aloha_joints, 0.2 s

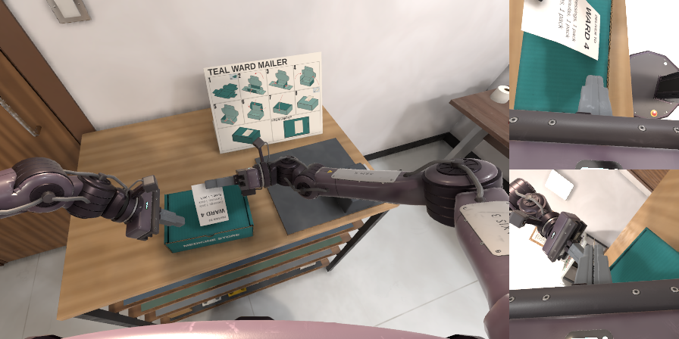R joints 66 23 -112 72 23 52 -58, 472 116 175, -21 98 0, 63 13 -77, 0. L joints 99 79 -125 124 -38 8 -128, 387 190 136, 13 -56 -82, -98 -21 -2, 0. Torso joints 847. Base. Head 0 53. Camera 130 2 690, 60 0 -80, 0 -100 0
[1.720, 1.381, -2.174, 2.156, -0.671, 0.139, -2.239, 0.00, 1.157, 0.407, -1.962, 1.249, 0.395, 0.900, -1.014, 0.00, 0.847, 0.000, 0.000, 0.000, -0.001, 0.919]

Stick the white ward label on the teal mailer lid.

[1.646, 1.296, -2.121, 2.149, -0.632, 0.092, -2.181, 0.00, 1.144, 0.387, -1.978, 1.205, 0.417, 0.919, -1.061, 0.00, 0.846, 0.000, 0.000, 0.000, -0.003, 0.918]
